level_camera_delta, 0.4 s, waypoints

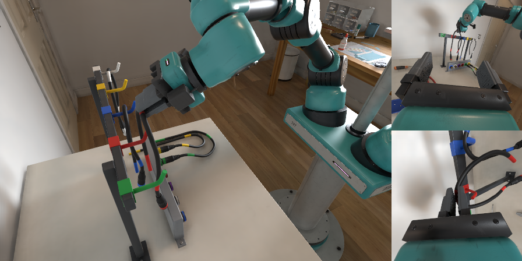R -94 251 367, -84 53 -9, 50 83 23, 9. L 464 326 240, -95 -28 15, 16 0 99, 94. Camera 665, 0 65 76, 100 -1 0

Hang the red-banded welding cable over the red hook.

R473536504500500500491 L500500500500500499500
